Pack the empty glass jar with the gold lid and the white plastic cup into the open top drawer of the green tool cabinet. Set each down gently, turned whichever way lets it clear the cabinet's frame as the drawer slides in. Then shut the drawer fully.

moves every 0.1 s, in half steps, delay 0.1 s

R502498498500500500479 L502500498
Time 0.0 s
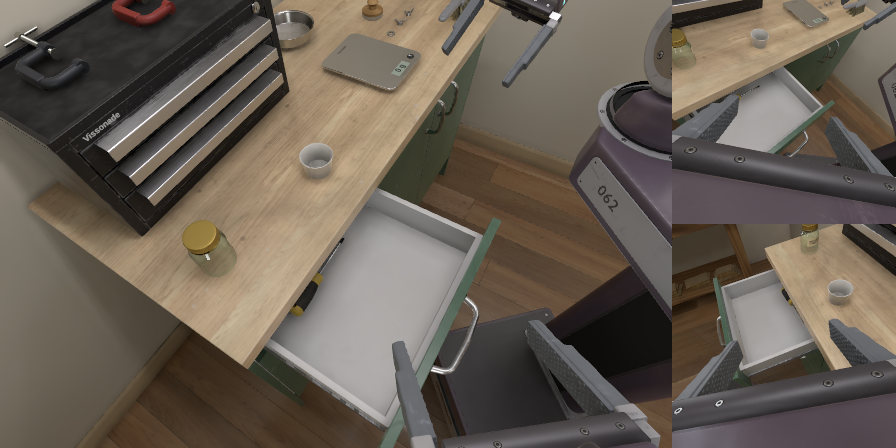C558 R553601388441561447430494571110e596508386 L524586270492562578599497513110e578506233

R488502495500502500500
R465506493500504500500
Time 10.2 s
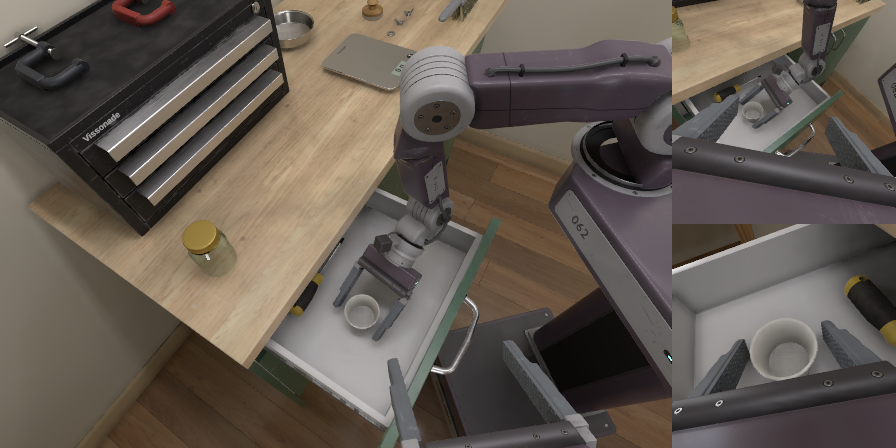C558 R499684305447561442426500567092e527579346 L524603270492562578599497513110e578522233

R502448502
R502424502
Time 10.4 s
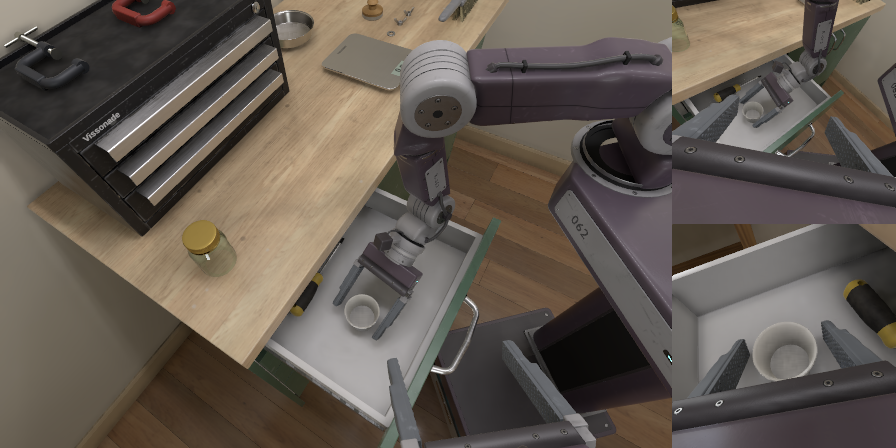C558 R499683305447561442426500567092e527578346 L524603270492562578599497513110e578522233

R500408502500500502518
R495398506
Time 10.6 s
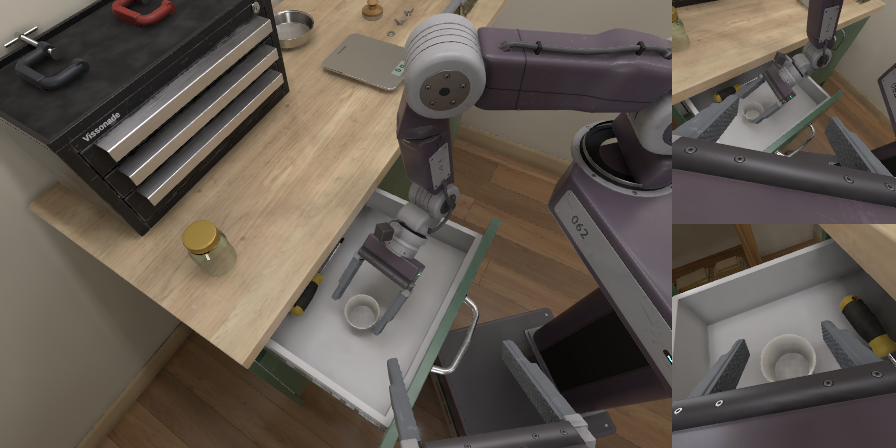C558 R499672305447561442426499567092e528570346 L524603270492562578599497513110e578522233

R489394511498502500500
R481396518498508500500
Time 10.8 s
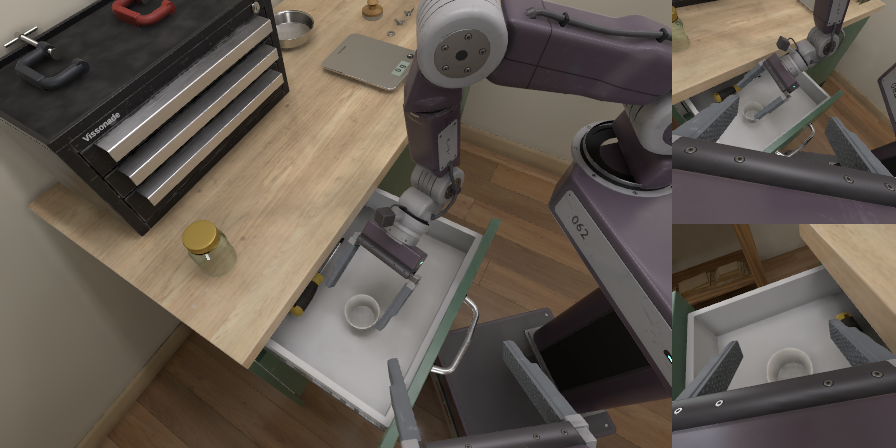C558 R498664306446561442426499567110e530559346 L524603270492562578599497513110e578522233

R474398526498514502500
R465402535496518504500
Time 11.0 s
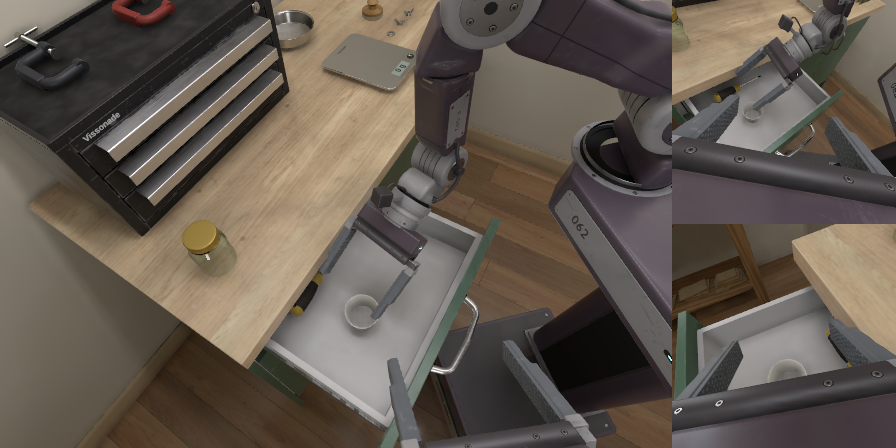C558 R495650309444561444429499570110e535548347 L524603270492562578599497513110e578522233

R457408542496518504500
R448418550498518502500
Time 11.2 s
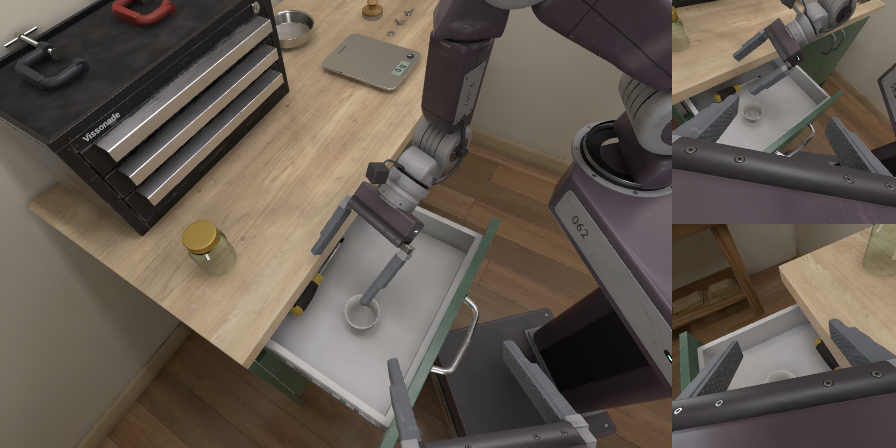C558 R491640313439560447434499575110e540539347 L524603270492562578599497513110e578522233

R440426555498520502500
R433436560496520504500
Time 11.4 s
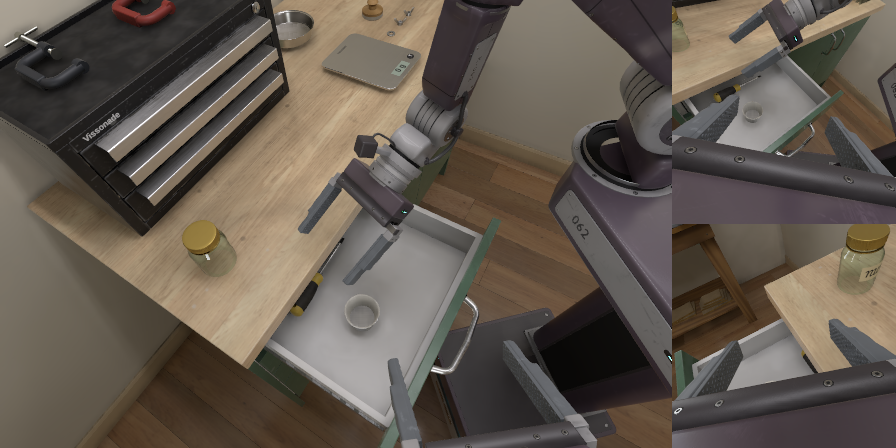C558 R487634317437559450438499578110e546532348 L524603270492562578599497513110e578522233

R427446562498520504500
R421462559498520502500
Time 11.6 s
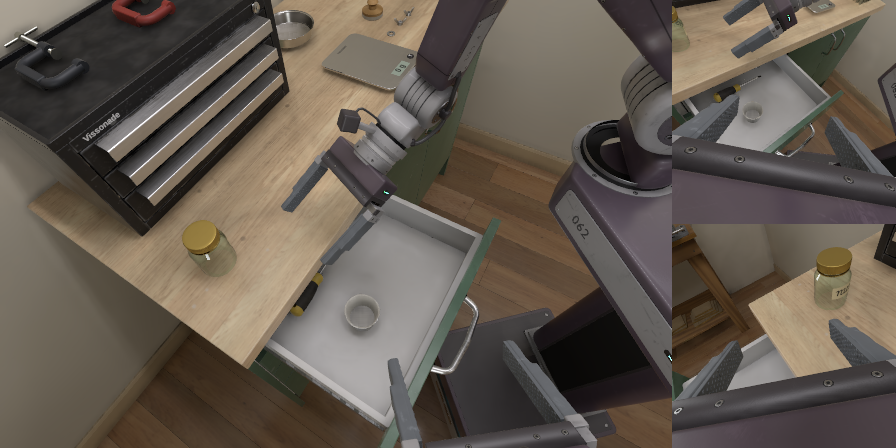C558 R478626325431558455445500584110e549528350 L524603270492562578599497513110e578522233

R416478553498518502500
R421502535498514504500
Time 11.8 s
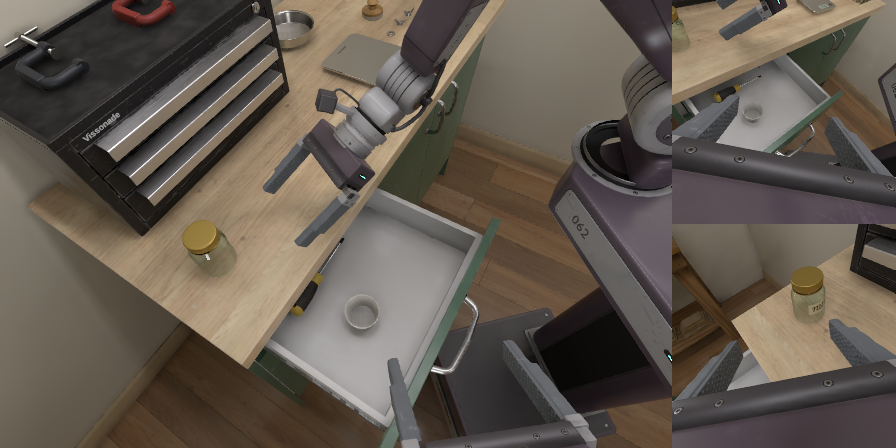C558 R469622331428557460451500587110e550528351 L524603270492562578599497513110e578522233

R431522514500510504500
R450530498500506502500
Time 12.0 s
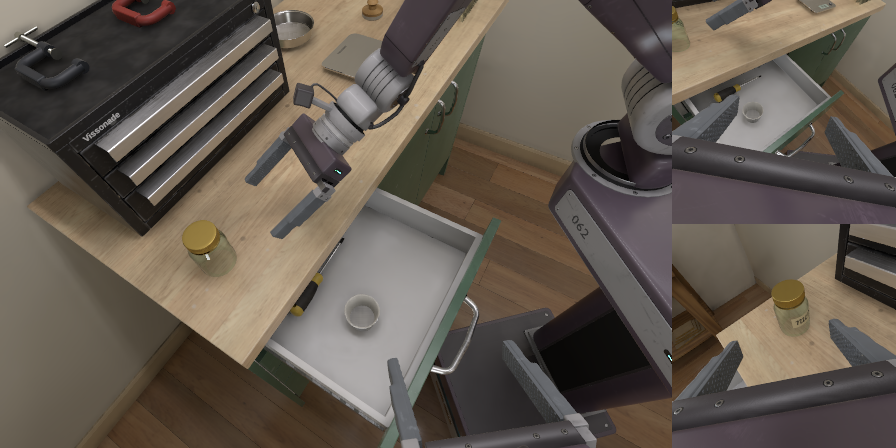C558 R460623334426556463455500589110e547531352 L524603270492562578599497513110e578522233

R469528491500504500500
R487516493
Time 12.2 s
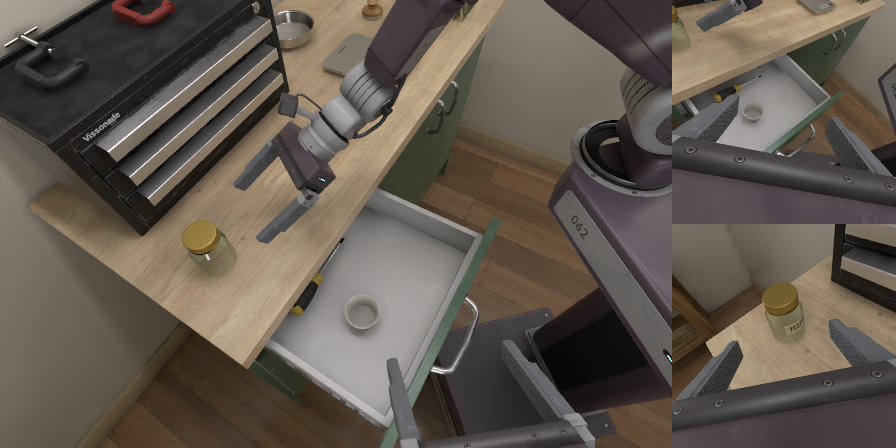C558 R455626334425556464456500590110e543536351 L524603270492562578599497513110e578522233

R500504496
R504500498
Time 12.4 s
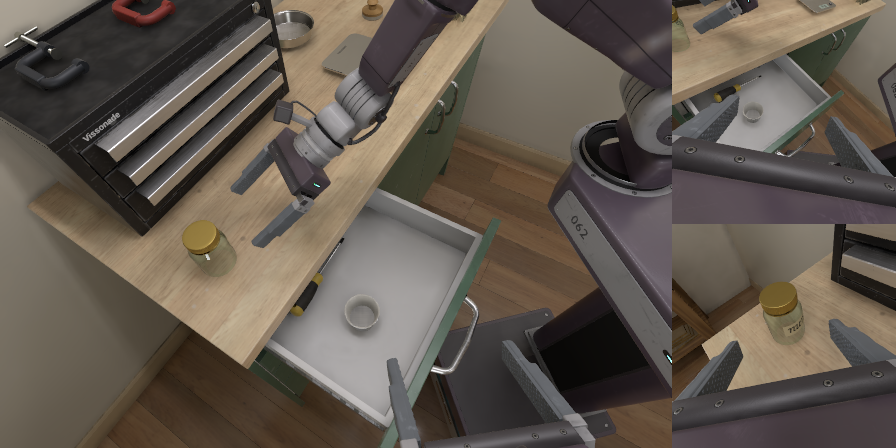C558 R454628334425556464457500590110e542538351 L524603270492562578599497513110e578522234

hold
hold
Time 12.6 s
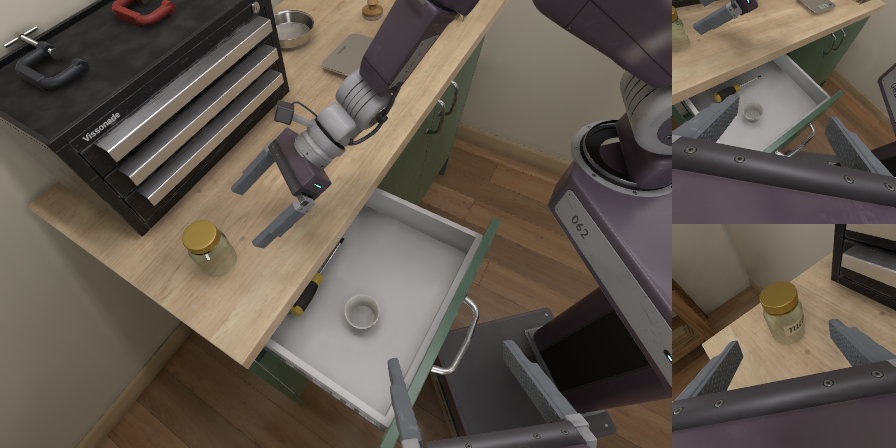C558 R454628333425556464457500590110e542538351 L524603270492562578599497513110e578522234

hold
R483512491
R462526483
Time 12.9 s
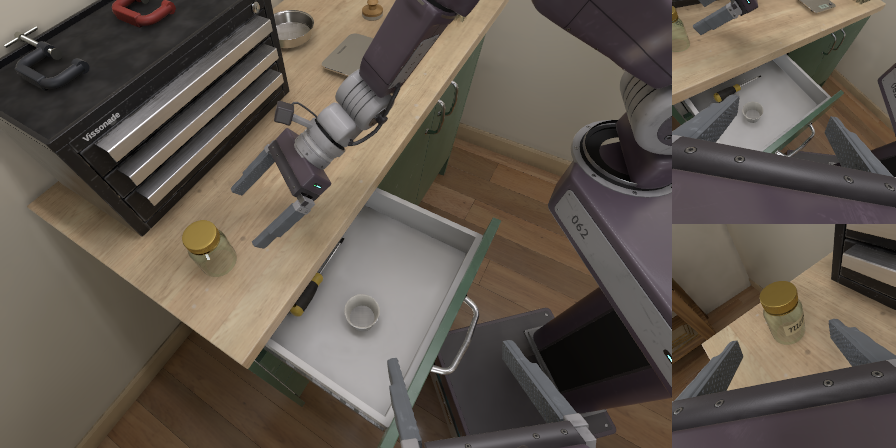C558 R454628333425556464457500590110e541538351 L524603270492562578599497513110e578522233

R444540475
R435548469
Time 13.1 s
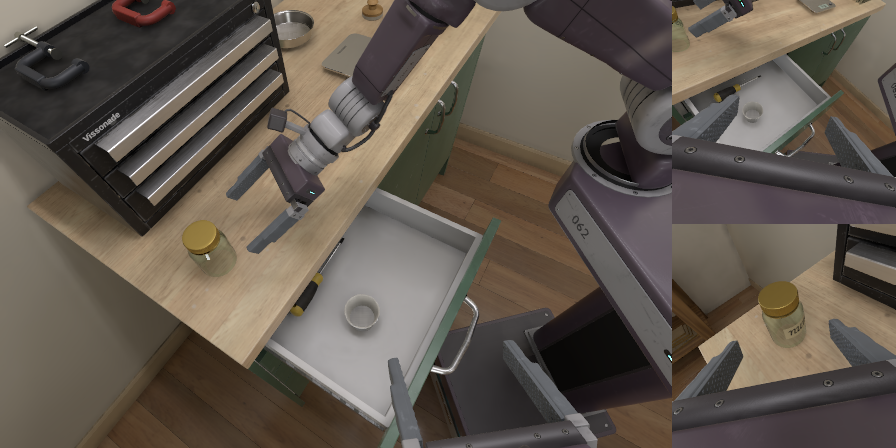C558 R450631332425556464457500590110e539542350 L524603270492562578599497513110e578522233

R437546469
R446540474500502502500
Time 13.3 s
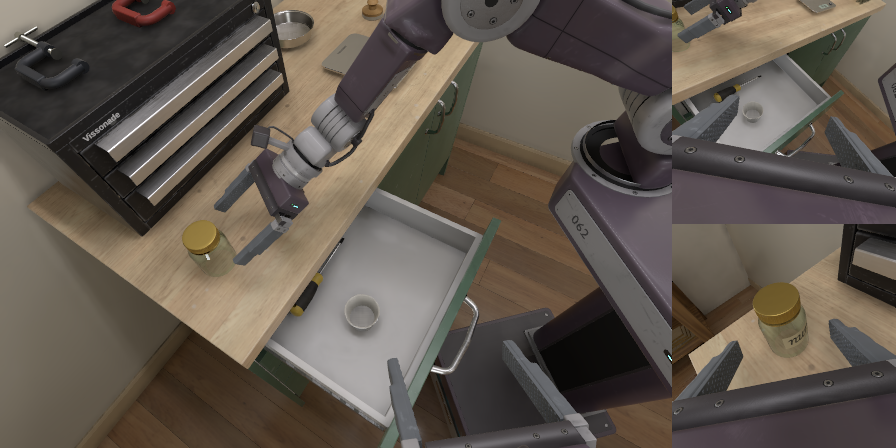C558 R443636328426556464457500590110e534549348 L524603270492562578599497513110e578522233

R460530481
R473520486500502502460
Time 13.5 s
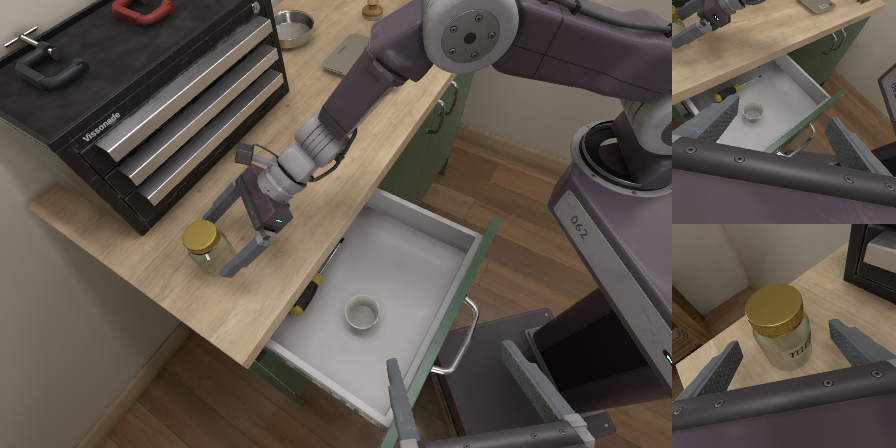C558 R436641326425556464457500590110e531556346 L524603270492562578599497513110e578522234

R483510491502500502460
R492504495502500500460
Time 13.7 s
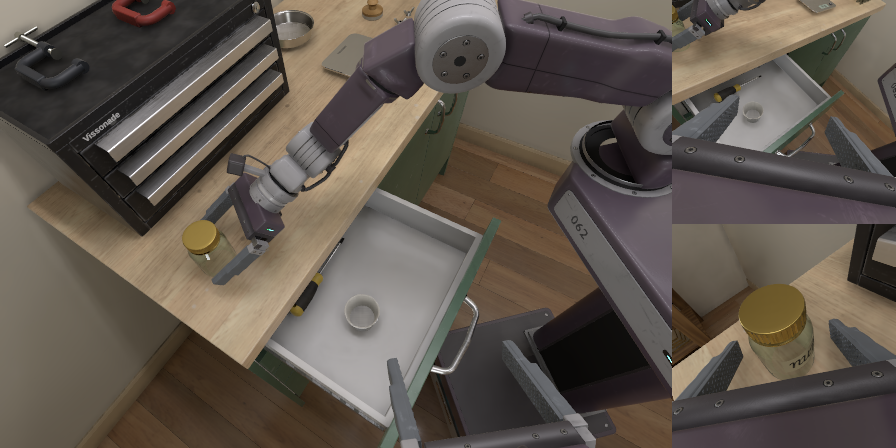C558 R433644324425556465458500591102e530561345 L524603270492562578599497513110e578522234

R498500498500500500460
R502498500500500500460
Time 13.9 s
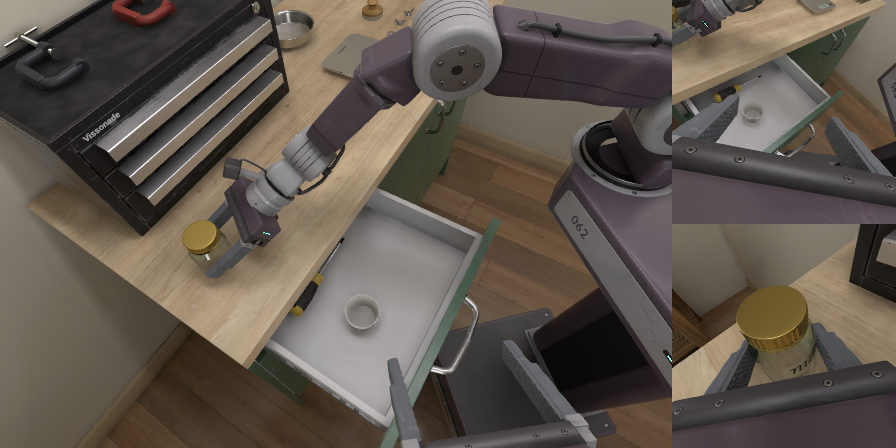C558 R432644323425556465457499590065e529562344 L524603270492562578599497513110e578522234

R502498500500500500490
R502498500500500500490
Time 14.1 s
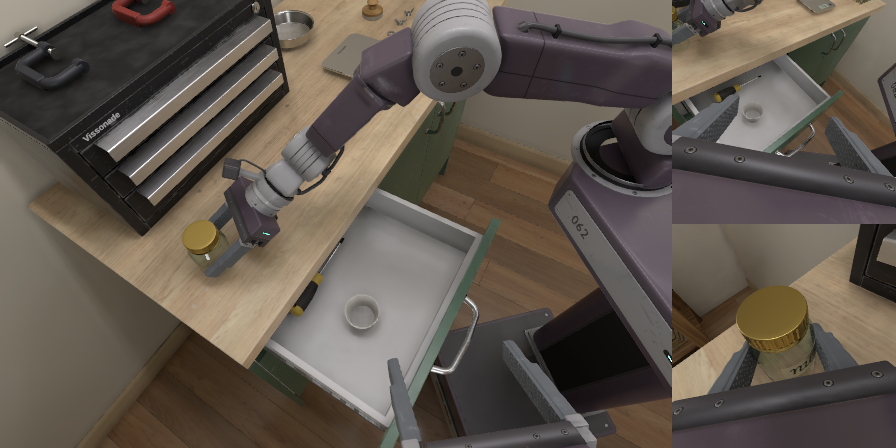C558 R432644323425556465457500590065e529562344 L524603270492562578599497513110e578522234

R502498500500500502490
hold
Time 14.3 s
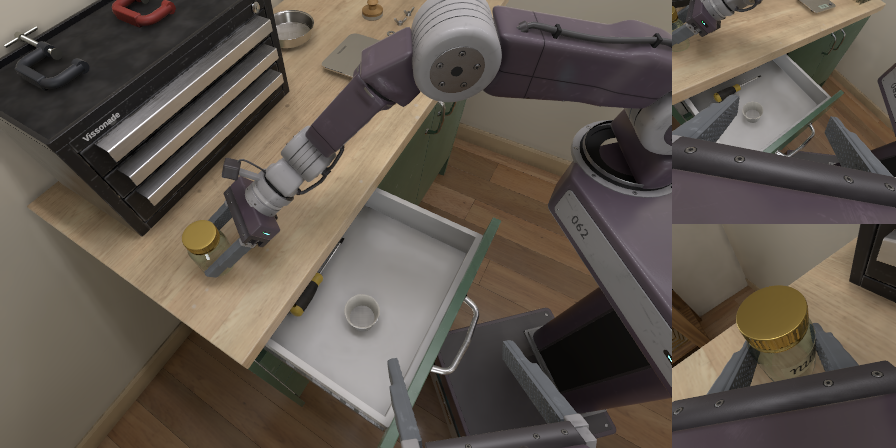C558 R432644323425556465457500590065e529562344 L524603270492562578599497513110e578522233

hold
hold
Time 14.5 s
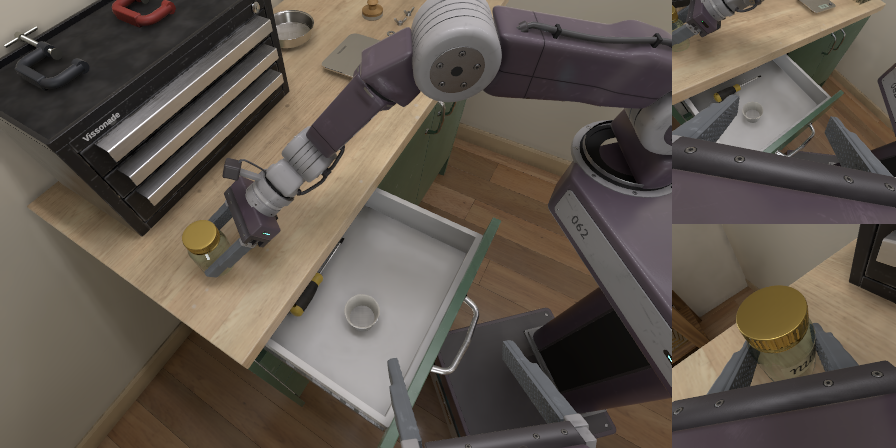C558 R432644323425556465457499590065e529562344 L524603270492562578599497513110e578522234

R504474500
R510450501500500498500
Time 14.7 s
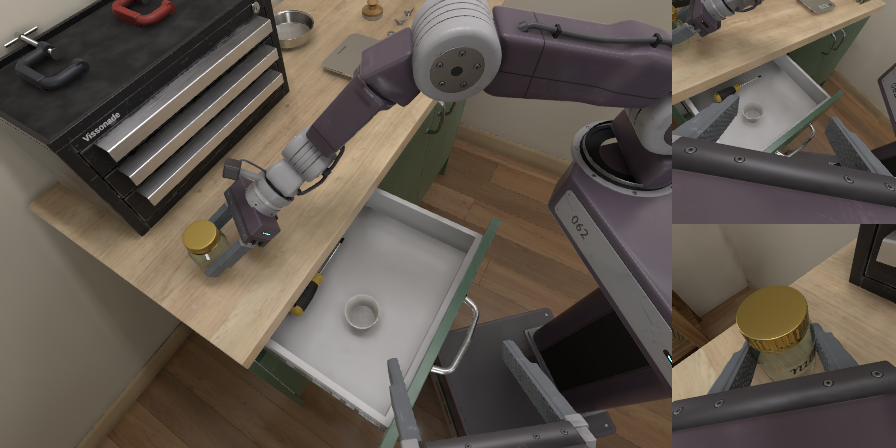C558 R432644323425556465457499590065e529562344 L524603270492562578599497513110e578522234

R535432505503498494500
R563430507511496489500
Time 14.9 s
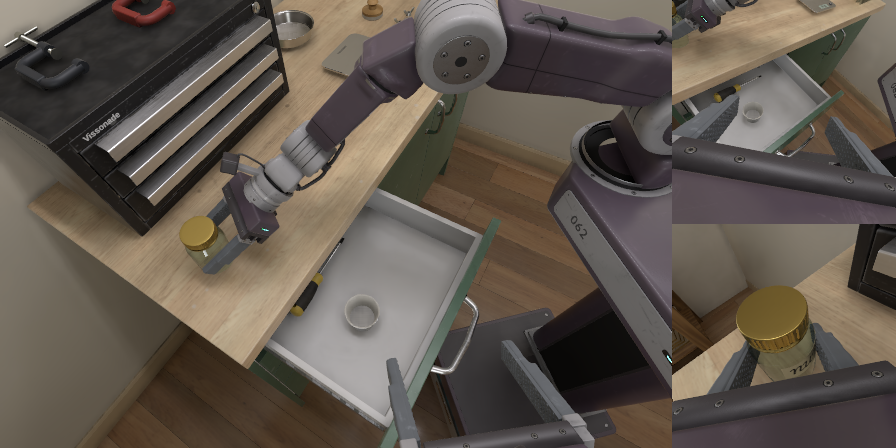C558 R432640324425556465457499590065e531558344 L524603270492562578599497513110e578522234

R581448509516492481500
R587470509520490476500
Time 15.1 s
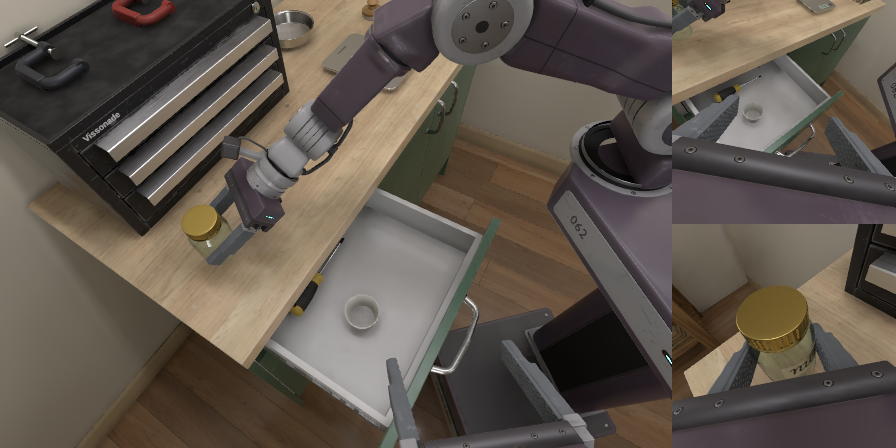C558 R438633325428560466456498590065e535548344 L524603270492562578599497513110e578522234

R579486511520490476500
R569496510520492476500
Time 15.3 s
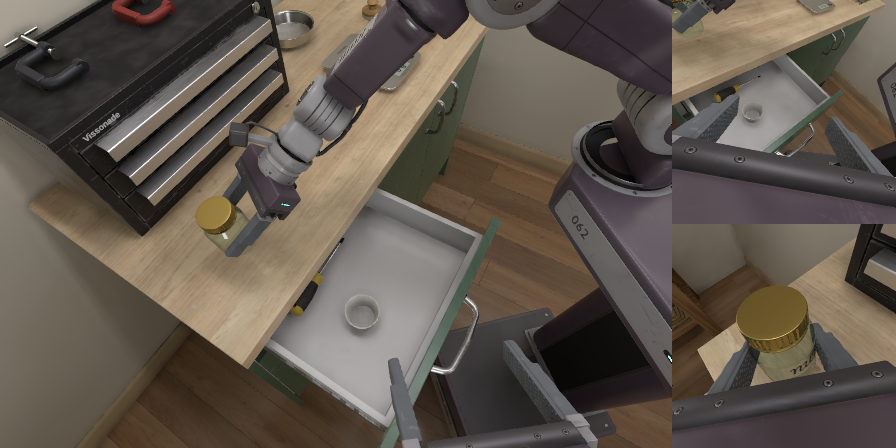C558 R447629326434568469453495588065e539540344 L524603270492562578599497513110e578522234

R563500511518492476500
R561500509518492478500
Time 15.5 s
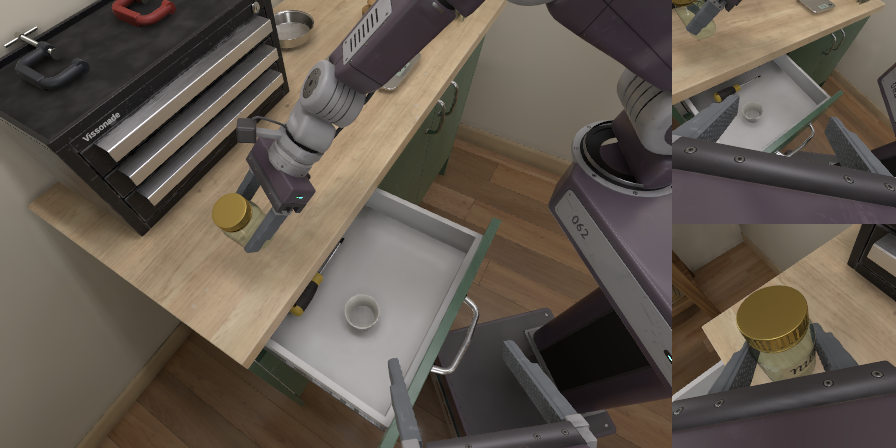C558 R454629327441576472450493586065e543535343 L524603270492562578599497513110e578522233

R563504511518492478500
R567506512520492478500
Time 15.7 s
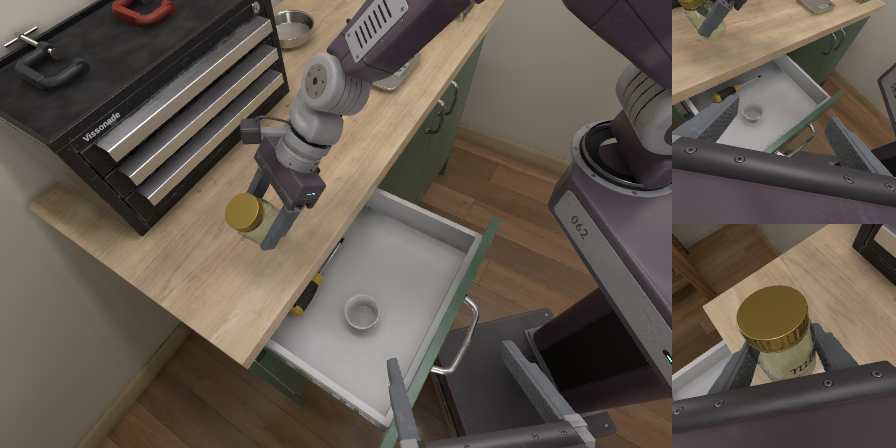C558 R460629328448582475447492584065e545532342 L524603270492562578599497513110e578522233

R573508512522492476500
R577510514524492474500
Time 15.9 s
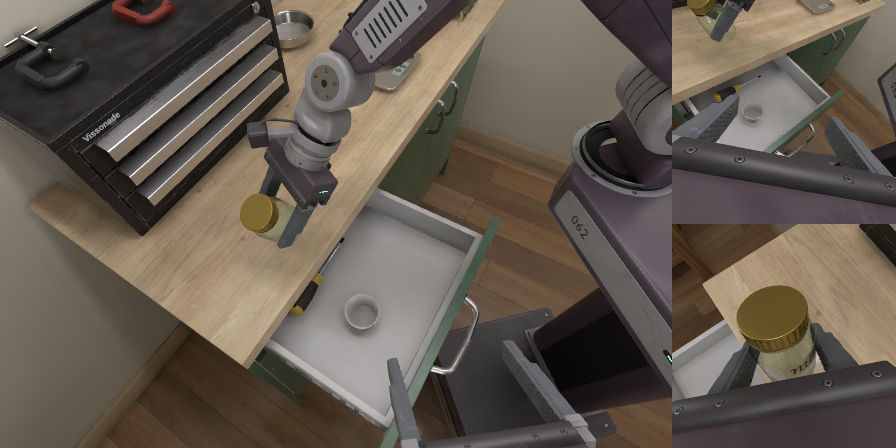C558 R467630329455587480443490582065e547530341 L524603270492562578599497513110e578522233

R580512515524490472500
R582514515524490470500
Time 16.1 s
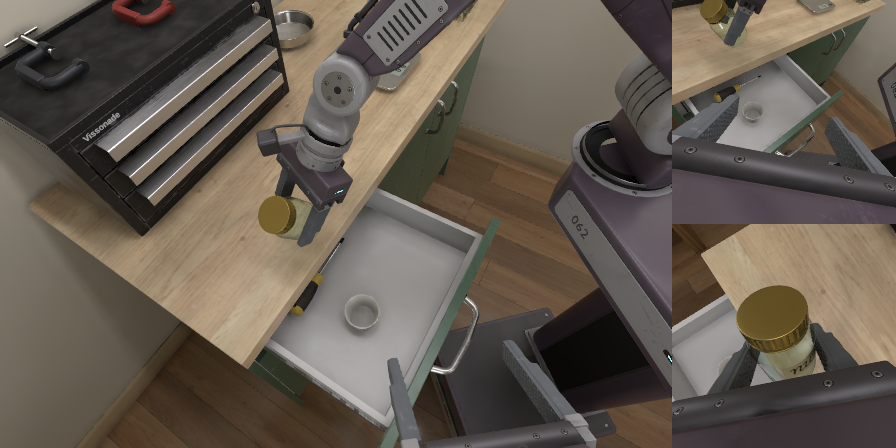C558 R475631330464592486440489579065e549527340 L524603270492562578599497513110e578522233

R582518517526490470500
R580522517526490472500
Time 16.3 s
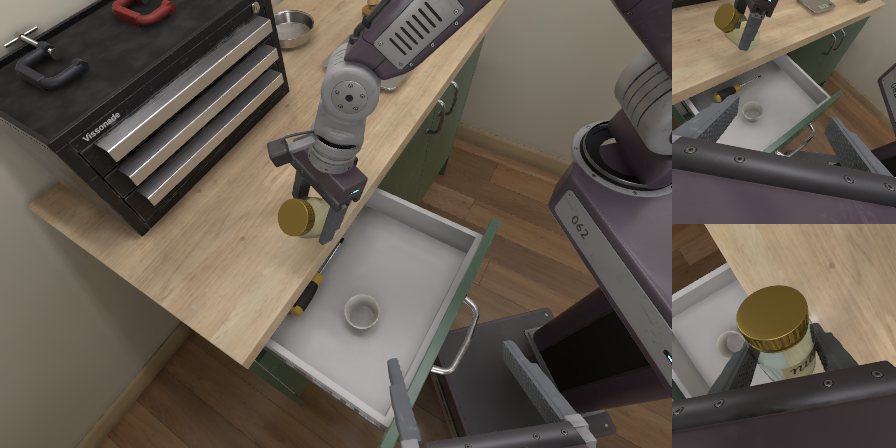C558 R484633332474596493436489576065e550526338 L524603270492562578599497513110e578522233

R578524516526490472500
R578528516526490472500
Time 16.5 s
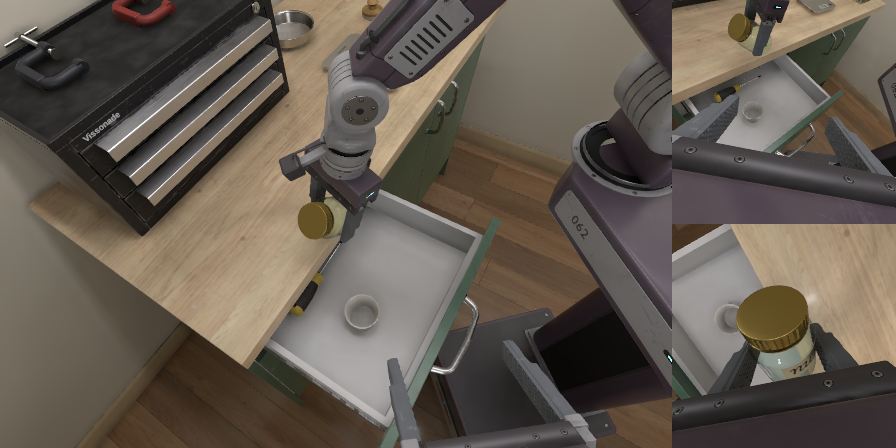C558 R492635334484599501432489572065e551526336 L524603270492562578599497513110e578522233

R574532516526490472500
R569536514524490472500
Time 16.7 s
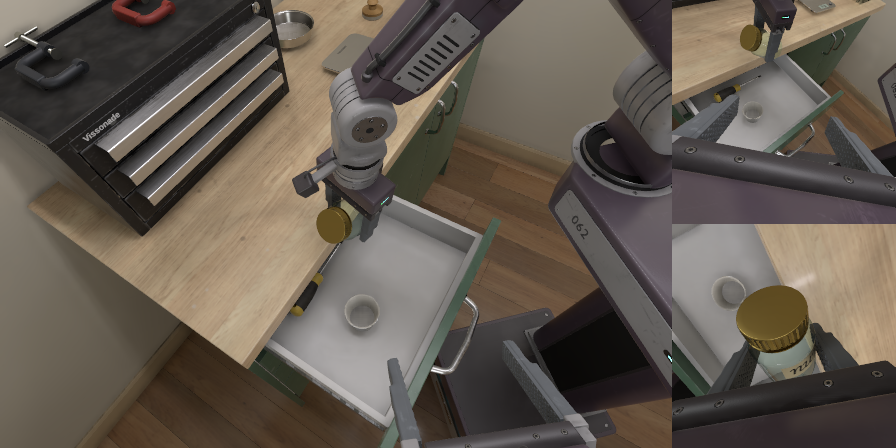C558 R500638335494599510428489569065e550527334 L524603270492562578599497513110e578522234

R565540513524490472500
R561546513524490472500
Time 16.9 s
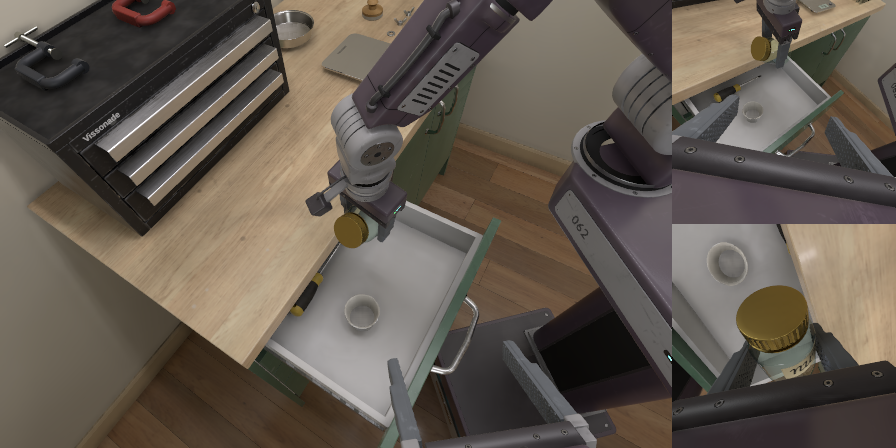C558 R507642337504598519425491565065e548529331 L524603270492562578599497513110e578522234

R555552513524490472500
R547560512524490472500
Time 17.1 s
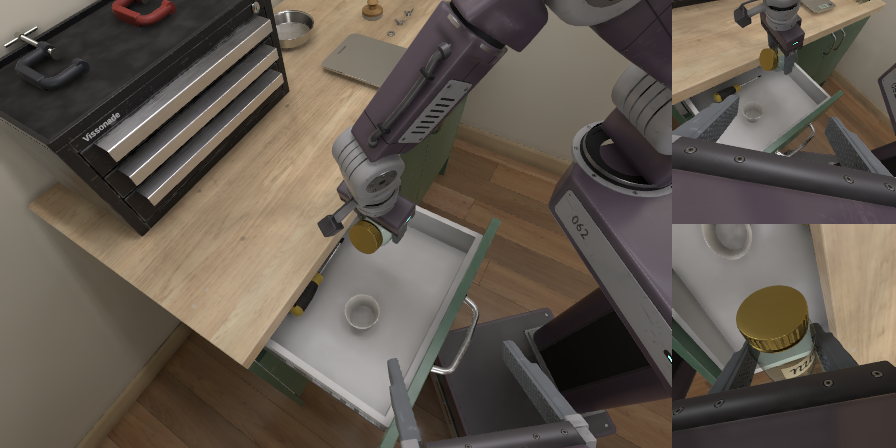C558 R514647338513595528421493561065e545534328 L524603270492562578599497513110e578522233

R539576509522490474500
R531588507518492478500
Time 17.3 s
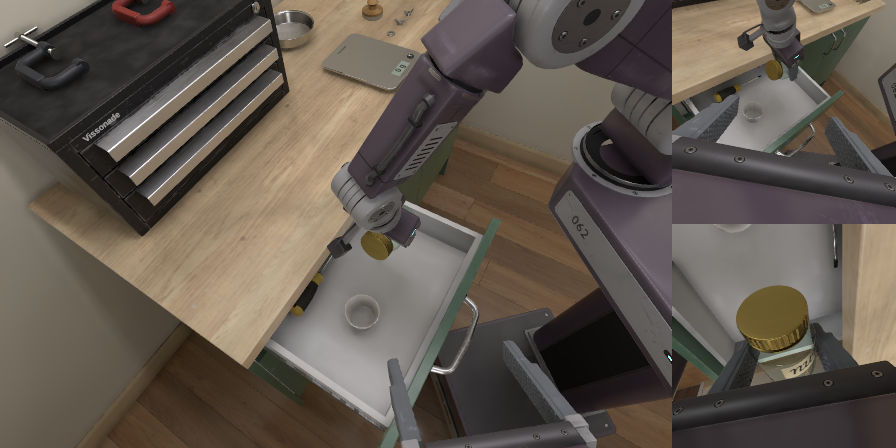C558 R519654340522590537419497558065e540541324 L524603270492562578599497513110e578522234

R520588504513494487500
R512578501506496496500
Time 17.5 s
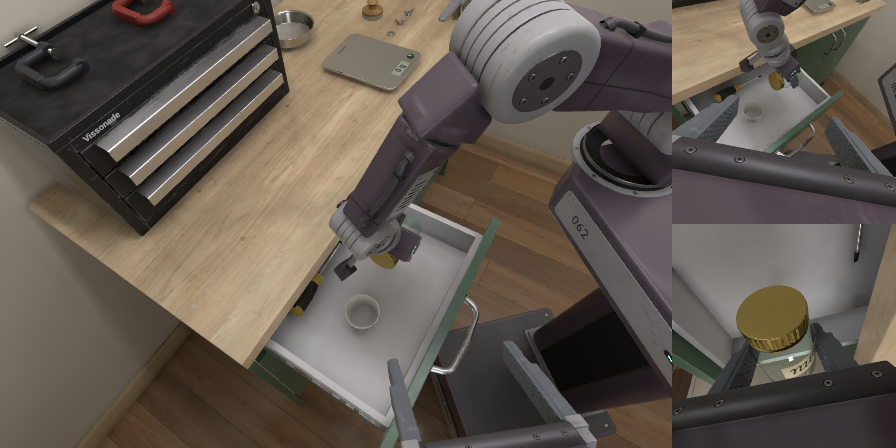C558 R522664340529585544417500555065e535552320 L524603270492562578599497513110e578522234

R506562500
R504546500
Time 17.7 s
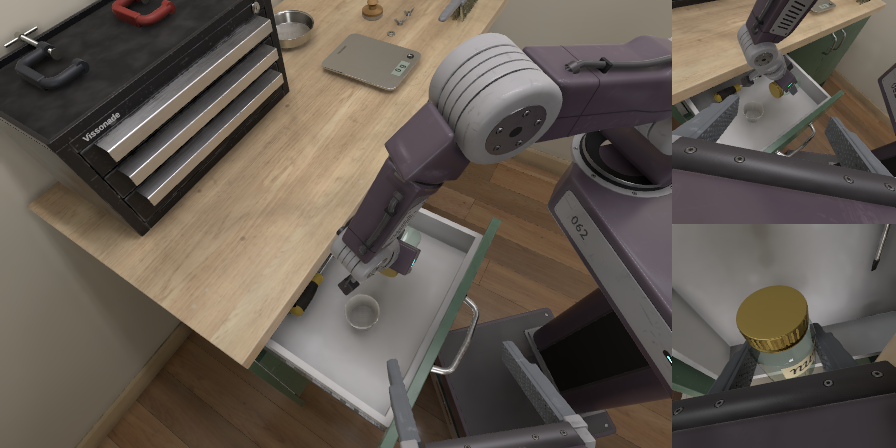C558 R523673341531583547416500554065e533561318 L524603270492562578599497513110e578522234

R502524500
hold
